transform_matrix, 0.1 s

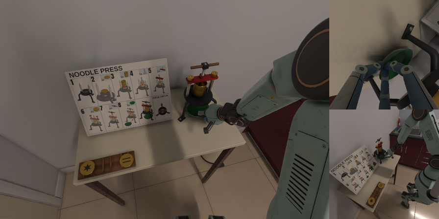R 505 18 36, 55 27 -79, 71 35 61, 0, tips 0 -8 147, 6 5 145, -5 5 146. Base. Camera 49 210 653, 62 0 -78, 0 -100 0
matrix: -0.441 0.710 0.548 0.505 0.897 0.349 0.270 0.018 0.000 0.611 -0.792 0.036; gripper: 0.000; thumb: 0.000 -0.008 0.147; index: 0.006 0.005 0.145; middle: -0.005 0.005 0.146
base: 0.000 0.000 0.000

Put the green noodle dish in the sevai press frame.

matrix: -0.441 0.710 0.549 0.507 0.897 0.349 0.270 0.018 0.000 0.612 -0.791 0.036; gripper: 0.008; thumb: 0.000 0.009 0.136; index: -0.011 -0.007 0.132; middle: 0.012 -0.007 0.132
